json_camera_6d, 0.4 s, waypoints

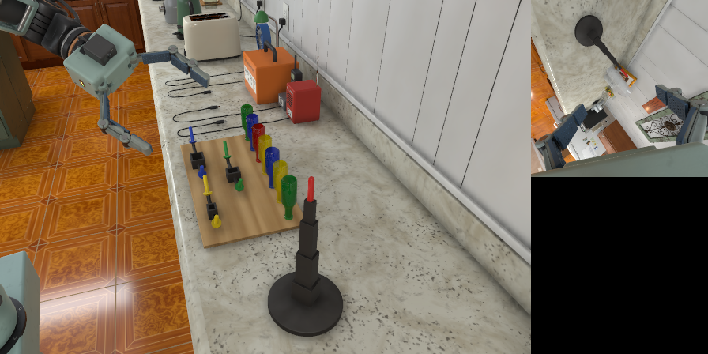R -134 -97 640, 83 56 -6, 54 -77 34, 138. Base. Camera 680, -2 -81 -58
{"arm": {"position": [-0.134, -0.097, 0.640], "rotation": [-0.147, 0.314, 0.938, 0.544, -0.766, 0.341], "gripper": 0.138}, "base": [0.000, 0.000, 0.000]}

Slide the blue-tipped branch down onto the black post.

{"arm": {"position": [-0.134, -0.097, 0.640], "rotation": [-0.147, 0.314, 0.938, 0.544, -0.766, 0.342], "gripper": 0.138}, "base": [0.022, 0.002, 0.121]}
